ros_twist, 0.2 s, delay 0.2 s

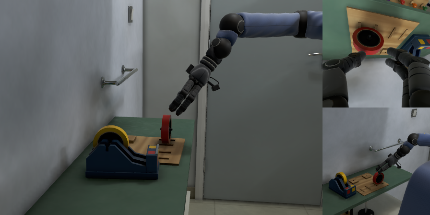R 798 -203 924, 50 38 -78, -39 90 19, 50, tips 0 -37 177, 15 35 178, -15 35 178. Base. Camera 412 1139 1236, 30 -93 -22, -95 -31 1

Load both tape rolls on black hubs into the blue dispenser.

twist: {linear: {x: 0.051, y: -0.033, z: 0.002}, angular: {x: -0.41, y: 0.20, z: 1.52}}
gripper: {position: 0.044}
thumb: {thumb_x: 0.000, thumb_y: -0.001, thumb_z: 0.002}
index: {index_x: 0.000, index_y: 0.000, index_z: 0.000}
middle: {middle_x: 0.000, middle_y: -0.005, middle_z: 0.000}
cmd_vel: {linear: {x: 0.000, y: 0.000}, angular: {z: 0.00}}
